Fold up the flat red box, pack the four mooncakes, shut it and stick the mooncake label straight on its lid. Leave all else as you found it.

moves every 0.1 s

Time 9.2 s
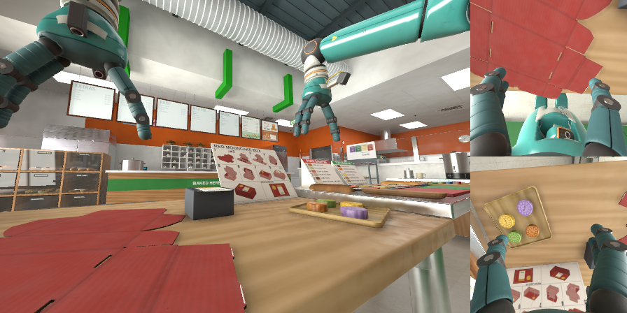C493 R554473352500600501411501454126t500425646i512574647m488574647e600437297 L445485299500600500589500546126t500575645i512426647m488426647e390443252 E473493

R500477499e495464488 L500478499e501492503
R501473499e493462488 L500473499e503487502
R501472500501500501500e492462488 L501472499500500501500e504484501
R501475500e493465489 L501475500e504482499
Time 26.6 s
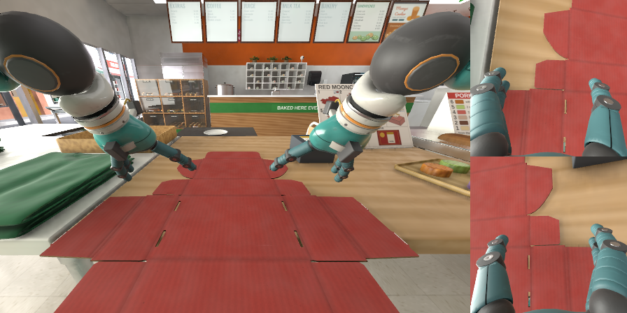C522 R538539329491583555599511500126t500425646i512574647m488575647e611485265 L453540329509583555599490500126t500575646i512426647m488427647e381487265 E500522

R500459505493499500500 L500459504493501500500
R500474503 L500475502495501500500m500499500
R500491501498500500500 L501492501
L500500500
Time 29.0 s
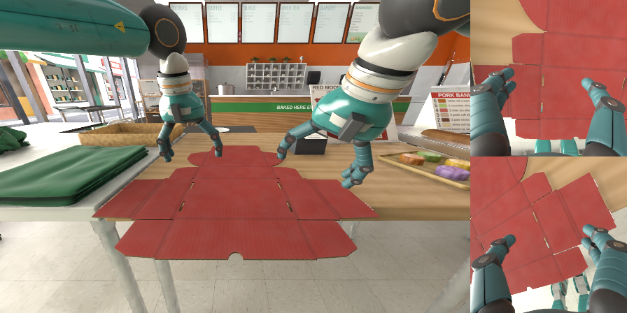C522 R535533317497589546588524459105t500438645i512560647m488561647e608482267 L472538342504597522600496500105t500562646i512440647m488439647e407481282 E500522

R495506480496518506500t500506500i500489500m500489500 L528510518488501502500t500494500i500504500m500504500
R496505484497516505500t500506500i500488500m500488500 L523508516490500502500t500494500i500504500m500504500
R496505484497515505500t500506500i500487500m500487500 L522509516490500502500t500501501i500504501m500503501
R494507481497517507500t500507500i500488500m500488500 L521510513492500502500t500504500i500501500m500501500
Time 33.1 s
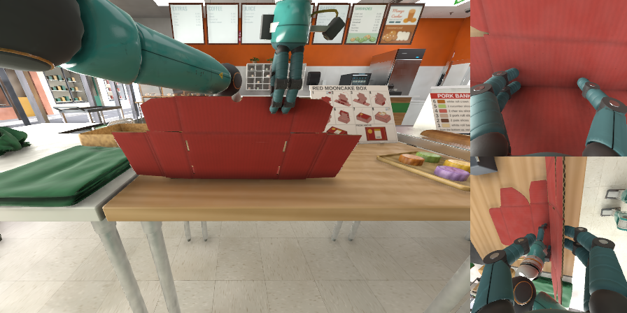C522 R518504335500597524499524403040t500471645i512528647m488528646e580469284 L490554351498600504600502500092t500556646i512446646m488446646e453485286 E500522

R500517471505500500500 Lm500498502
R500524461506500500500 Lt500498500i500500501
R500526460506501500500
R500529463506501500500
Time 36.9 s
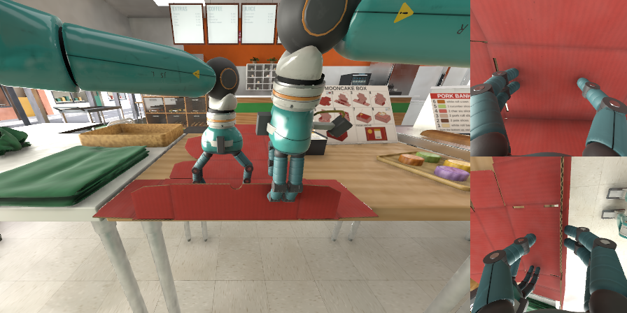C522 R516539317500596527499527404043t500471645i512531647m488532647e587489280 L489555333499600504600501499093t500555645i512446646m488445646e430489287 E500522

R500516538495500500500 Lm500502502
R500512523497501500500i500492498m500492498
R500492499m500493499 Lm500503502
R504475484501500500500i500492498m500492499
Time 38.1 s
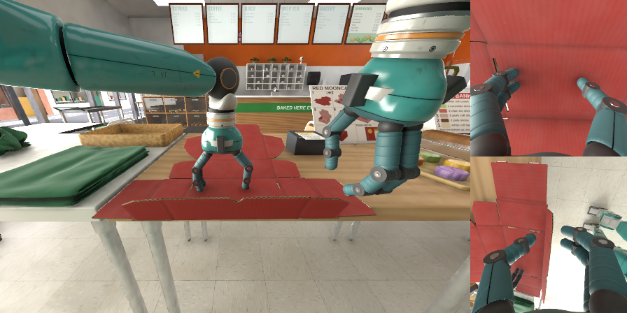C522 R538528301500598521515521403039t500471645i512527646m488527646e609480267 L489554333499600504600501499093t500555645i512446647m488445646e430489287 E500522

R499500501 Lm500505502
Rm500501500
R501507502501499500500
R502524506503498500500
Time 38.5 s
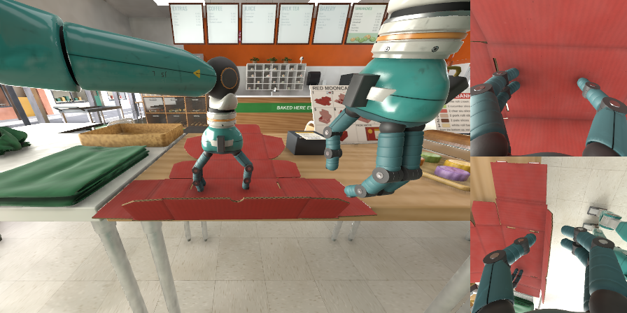C522 R538529302500598522516522404039t500471645i512528646m488528646e609481267 L489554333499600504600501499093t500556645i512446647m488445646e430489287 E500522

R503536510504497500500
R502534516504493499500 Lm500505502
R499522521504487497500
R495506527503477494500
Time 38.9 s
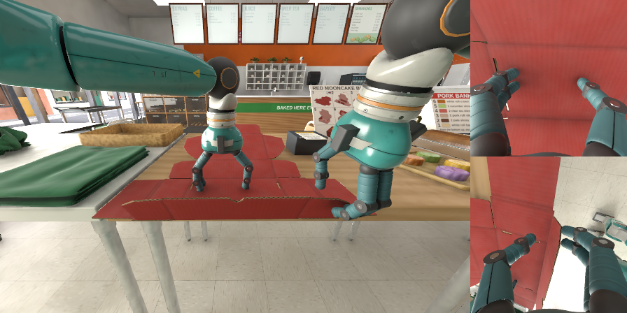C522 R539542308499596527527526407039t500471645i512528646m488528646e609487266 L489554333499600504600501499093t500556645i512446647m488445647e430489287 E500522

R490497529501470492500e486489514
R486495525501466491500e483488517
R483496520501465490500
R479498515501464490500i500498500 Lm500506502
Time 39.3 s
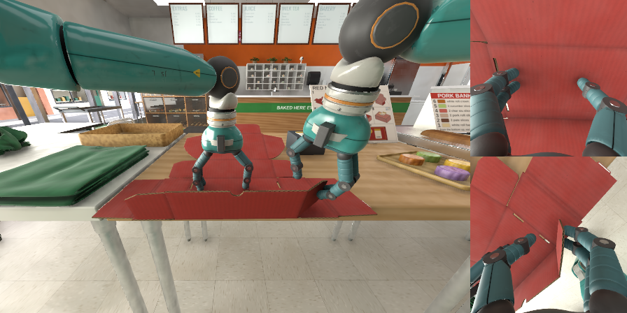C522 R534541318500596527570520432040t500471645i512529647m488528646e602483272 L489554333499600504600501499093t500556645i512446647m488445647e430488287 E500522

R476498511501464491500
R474500504501464490500i500498500m500499500 Lt500499500
R472501498501465490500
R471502493500465490500m500498500
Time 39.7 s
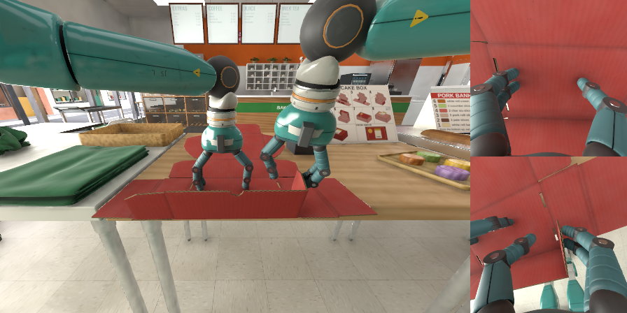C522 R522540320500596528597507478040t500471645i512528647m488530647e593481278 L489554333499600504600501499093t500556645i512446647m488445647e430488287 E500522

R472504488500466491500m500497500
R476506485500469492500 Lt500499501
R483505486500476494500m500496500
R491503493500487497500
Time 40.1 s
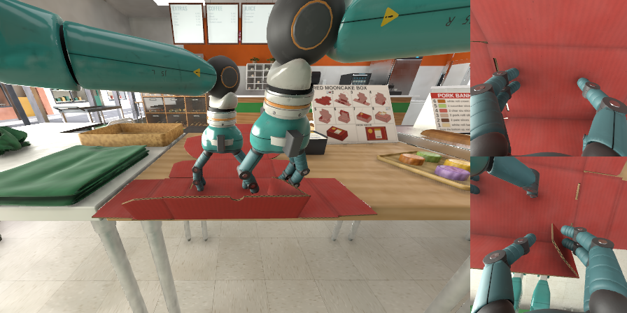C522 R512542314500596528597494522040t500471645i512527647m488529647e586480282 L489554333499600504600501499093t500556646i512446647m488445647e430488287 E500522

hold
Lt500498500
R500500501
Rm500498499 Lm500507501
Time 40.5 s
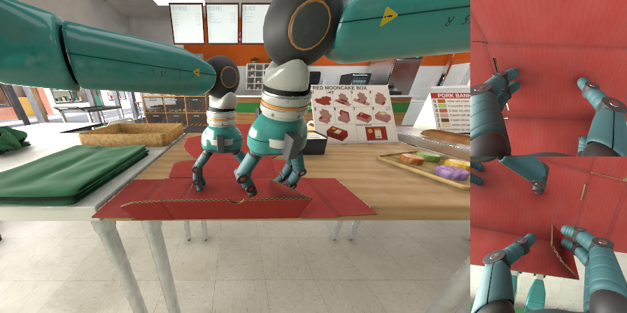C522 R512542314499596528596493526039t500471645i512527647m488527647e585480282 L489554333499600504600501499093t500556646i512446647m488445647e430488287 E500522

hold
hold
R499500502
hold
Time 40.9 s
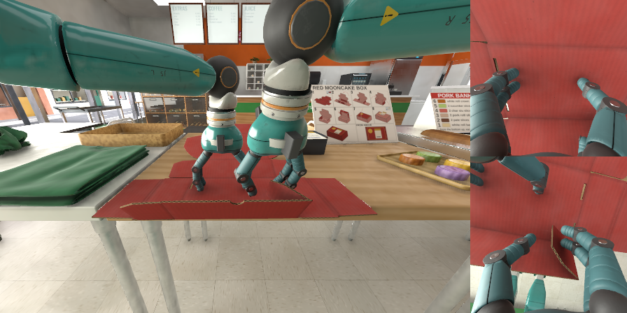C522 R512542314499596528596493526039t500471645i512527647m488527646e585480282 L489554333499600504600501499093t500556645i512446647m488445646e430488287 E500522

Lm500507502
Rm500499500
R501500500
R511485500500506501500
R524466500500513503500m500499500
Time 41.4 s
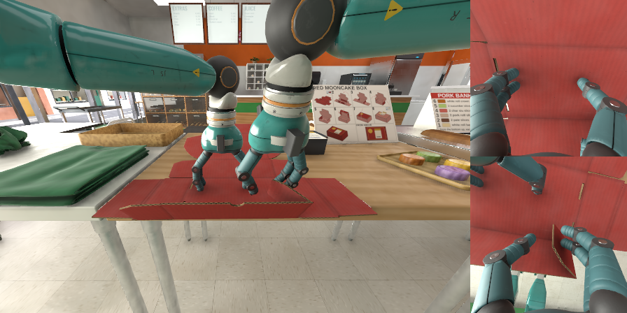C522 R513539314500596528597494522039t500471645i512527647m488527646e587479282 L489554333499600504600501499093t500556645i512446647m488445646e430488287 E500522

R530461505499515506500m500500499 Lt500497500
R530469512498513509500m500501500
R531485526498509512500
R534500539498504515500 Lm500508502
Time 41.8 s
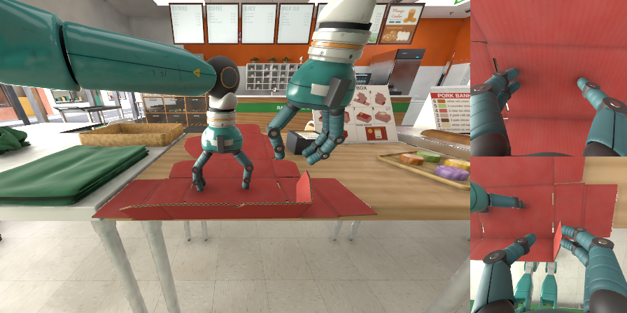C522 R526526319492596527600507504039t500471645i512527647m488527646e600473275 L489554333499600504600501499093t500556645i512446647m488445646e430488287 E500522

R537507546498502516500 Lt500497501
R538508547499501516500
R534511547499501516500
R529515546499501515500
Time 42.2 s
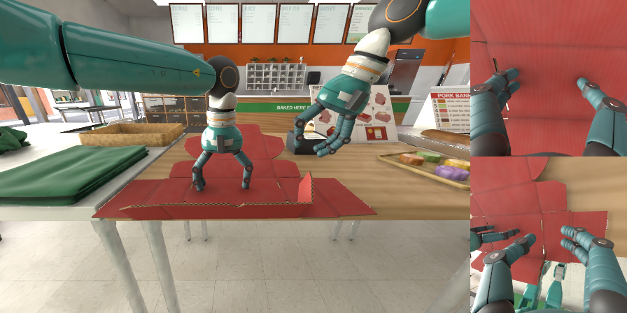C522 R542529338469592524595531502039t500471645i512527647m488527646e609479268 L489554333499600504600501499093t500555646i512446647m488445646e430488287 E500522

R518524546500501512500
R505533545501501509500
R498537542501500507500 Lm500509502
R497534539501500506500
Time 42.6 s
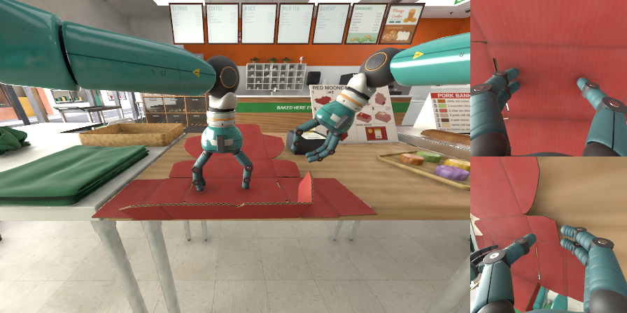C522 R546542357455586524589546501039t500471645i512527647m488527646e599489273 L489554333499600504600501499093t500555646i512446647m488445646e430488287 E500522

R492528530500500505500
R479515515
R470500498500500497500
R474484482499499489500
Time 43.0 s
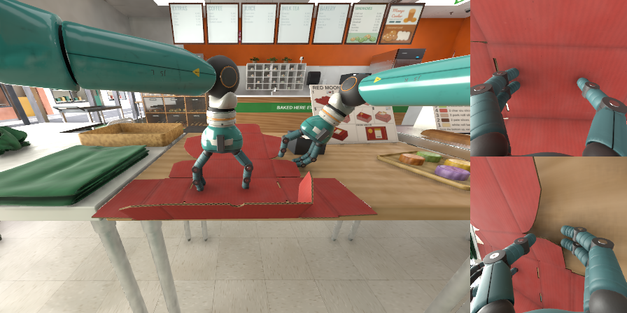C522 R538548363452585523587549501039t500471645i512527647m488528646e588493279 L489554333499600504600501499093t500555646i512446647m488445646e430488287 E500522

R480475473497498483500
R476475472495498481500 Lt500497500m500509502
R468481477494498482500
R460489488494499486500
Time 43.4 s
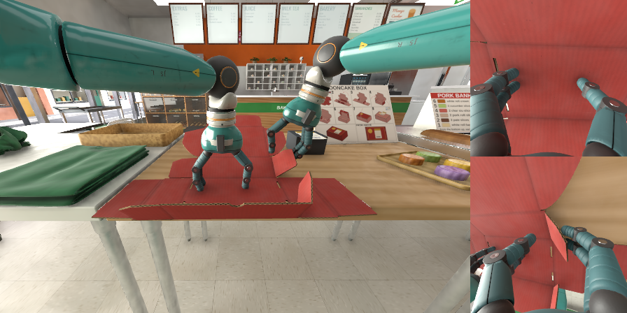C522 R528538352475595518597525501040t500471645i512527647m488529647e587481282 L489554333499600504600501499093t500555646i512446647m488445647e430488287 E500522

R456499497493499490500m500498500
R459509503494499494500 Lm500510502
R468513506496499497500
R483509504
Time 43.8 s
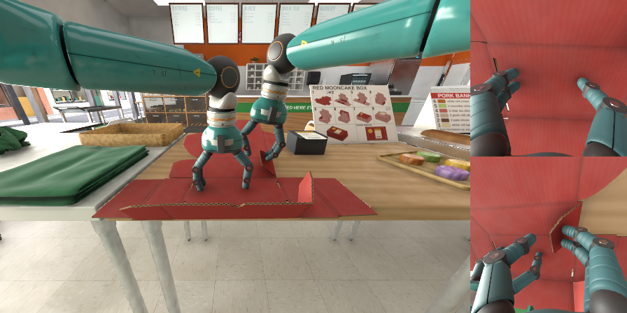C522 R512540352485598509599515501040t500471645i512529647m488528647e566480287 L489554333499600504600501499093t500556645i512446647m488445647e430488287 E500522

hold
R501501502500500500500
hold
Ri500499499
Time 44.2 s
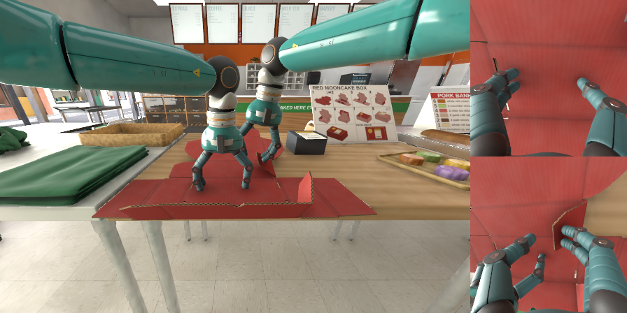C522 R511541352486599509599514501039t500471645i512528647m488527647e564480288 L489554333499600504600501499093t500555645i512446647m488445647e430488287 E500522

hold
hold
hold
R499502502
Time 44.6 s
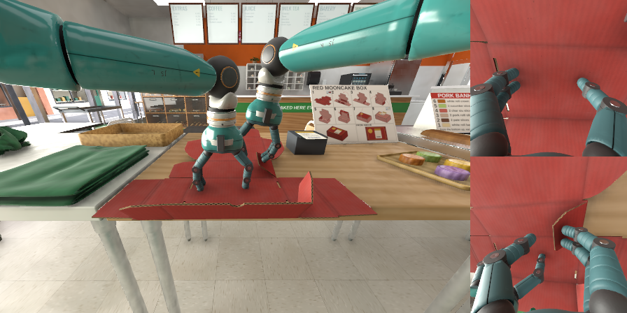C522 R511541352486599509599514501039t500471645i512528646m488527647e564480288 L489554333499600504600501499093t500555645i512446647m488445647e430488287 E500522

Ri500498500 Lt500497501m500510502
hold
hold
R512483498499502500500
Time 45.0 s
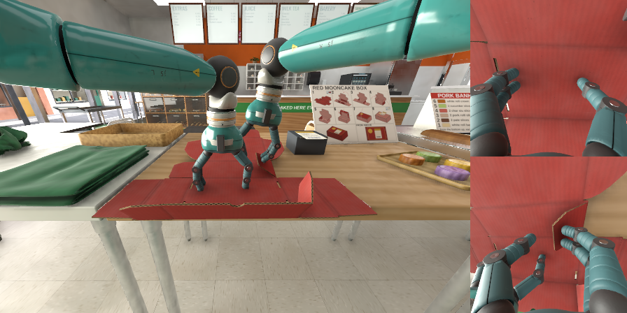C522 R511541353486599509599514501039t500471645i512528646m488527647e564480288 L489554333499600504600501499093t500555646i512446647m488446647e430488287 E500522

R525467495498505500500
R535467496497513499500
R538478496494521498500i500501500
R540481497493525498500
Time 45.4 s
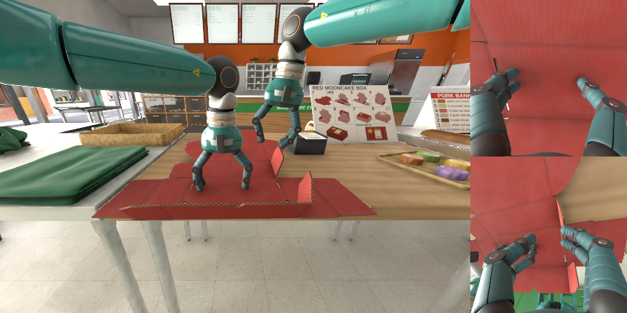C522 R524528350489599507597513482039t500471645i512527646m488527647e575474286 L489554333499600504600501499092t500555646i512446647m488446647e430488287 E500522

R539484495494526499500
R532496483496528503500
R526509470498531507500
R524515463500533510500
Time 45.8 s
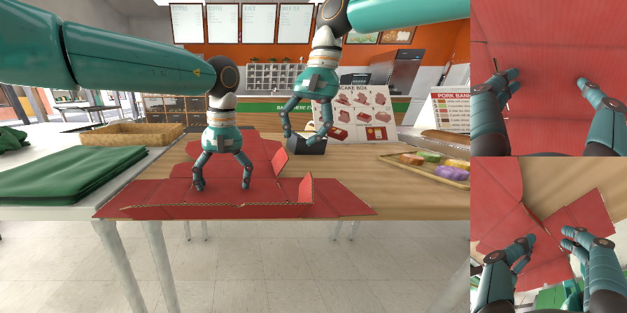C522 R538526343487599507580515442039t500471645i512528646m488527647e592473280 L489554333499600504600501499093t500556646i512446647m488446647e430488287 E500522

R522515461500533511500e556504464 Lt500496500m500510501
R521516460500533511500
R521516460500533510500
R521516461500533510500
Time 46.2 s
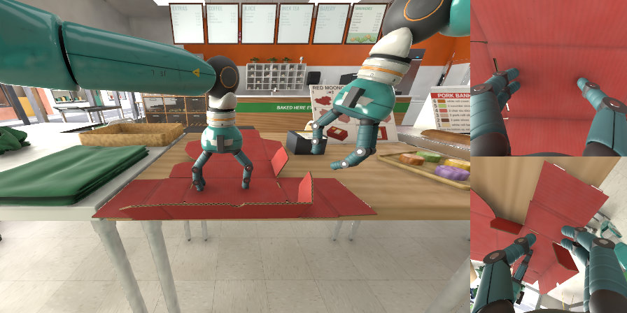C522 R548532326478596519540526412039t500471645i512528646m488527647e615474263 L489554333499600504600501499093t500556645i512446647m488446646e430488287 E500522

R520517462501532511500
R517521466503528509500
R514526472506524506500
R507534482511515501500
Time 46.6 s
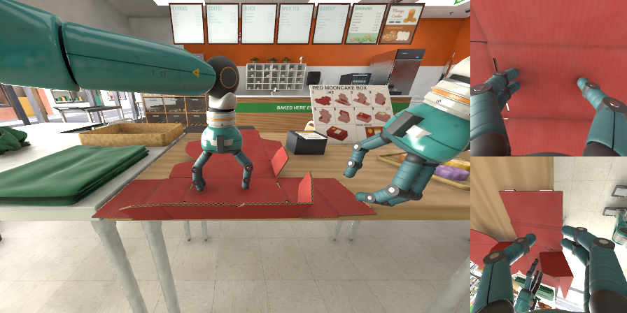C522 R556541311477591535496535406039t500471645i512528646m488527647e627474245 L489554333499600504600501499093t500556645i512446647m488446646e430488287 E500522

R501540492515508497500 Lm500510502
R498537502516504495500
R498527510515503493500
R498512521513502492500 Lm500511502
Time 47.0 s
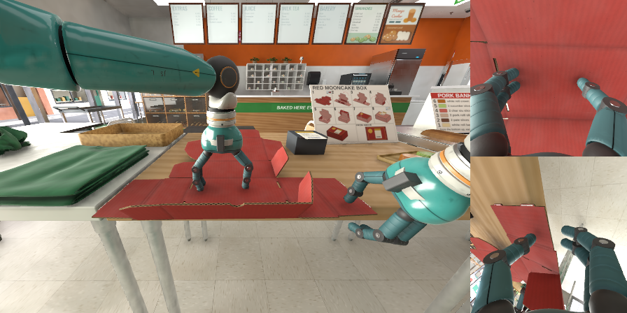C522 R556555311486582556492556417039t500471645i512528646m488527647e627487243 L489554333499600504600501499092t500555645i512446647m488445646e430488287 E500522

R497499527511501491500
R496481519506500489500e488499519
R494466508502500486500e488486523
R488460503501500482500e481487531 Lm500511503
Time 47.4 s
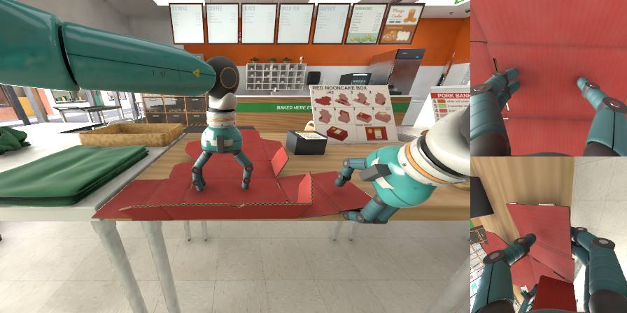C522 R554548319499576565501565424040t500471645i512528646m488528647e622488251 L489554333499600504600501499092t500555645i512446647m488445646e430489287 E500522

R482462501500500480500m500499500e471492539
R475465501500500481500
R470468501501500483500 Lm500511502
R466475500502499483500m500498499e450487543
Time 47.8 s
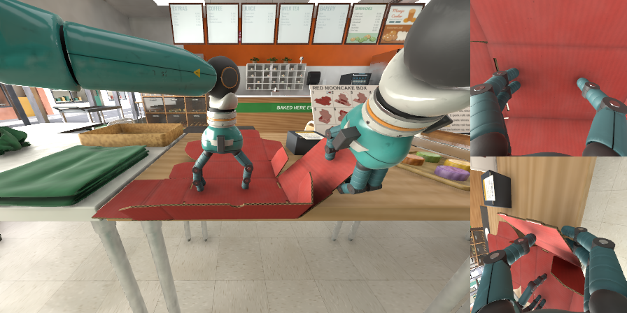C522 R545532319520573566518563425040t500471645i512528646m488529647e607486268 L489554333498600504600502499092t500555645i512446647m488446647e430488287 E500522

R462481500502499481500e440476544
R460487500501500479500m500497499e430473540
R460492501500500477500e424474533
R462498500500500477500e423473523
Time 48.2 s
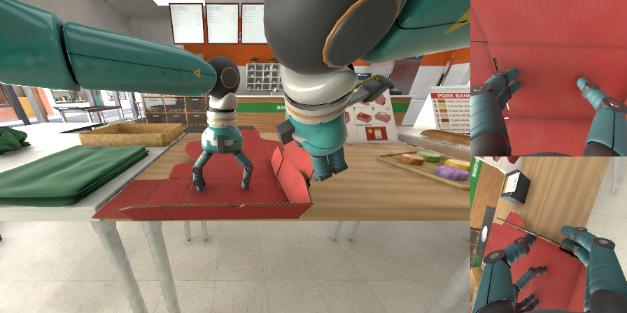C522 R529526318540562568538556426041t500471645i512528646m488530647e579475285 L489554333498600504600502499092t500555645i512446647m488446647e430488287 E500522

R467502500500501480500m500495499e428474513 Lm500511501
R480501501500501488500m500494499e455482505 Lt500497501
R492501501
Rt500501500m500495499
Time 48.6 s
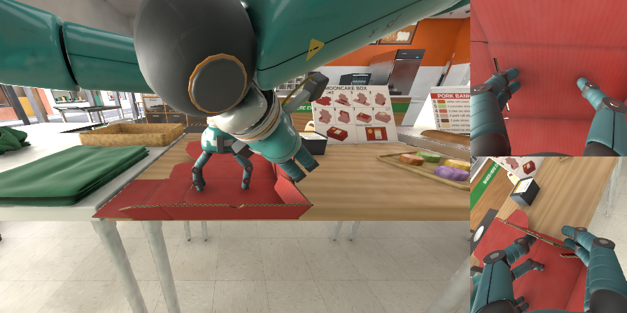C522 R521526318552551568549548427042t500471645i512528646m488532647e559468288 L489554333499600504600501498092t500555646i512446647m488446647e430489287 E500522

Rt500506499i500496500m500493499
R502501501498501503500t500508498i500494499m500492498
R517500500497503512500t500501499i500501500m500497499e529483496 Lt500498500
R534501496494505522500t500488501i500514501m500507500e553468490
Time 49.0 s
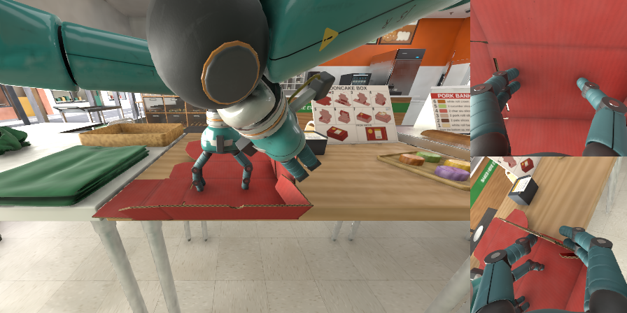C522 R524526318549555567545550426037t500474645i512524646m488531647e564465288 L489554333499600504600501498092t500555646i512446647m488446646e430489287 E500522

R539503488490507524500t500478501i500522501m500516500e565474484
R533505480486507522500t500478500i500520500m500517500e563490480
R524501478483504518500t500486499m500514499
R516496478482498514500t500495500m500505500
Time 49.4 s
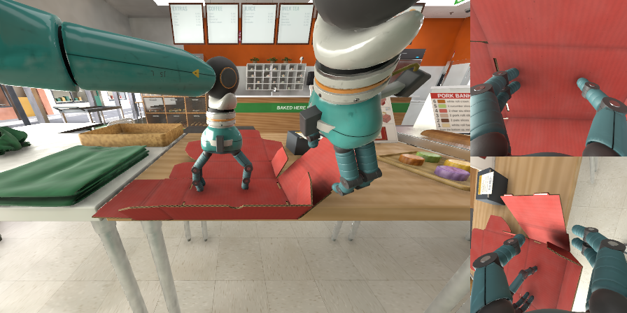C522 R537527310532580551523546414078t500452645i512546647m488547647e590457279 L489554333499600504600501498092t500555645i512446647m488446646e430489287 E500522

R506483486484486510500i500502500m500501500e541490474 L500512501500498498500
R498472494486476507500m500498500
R495467498487471507500 L500512502500498498500
R493468501487469506500m500499500 L500510502500498498500t500499501
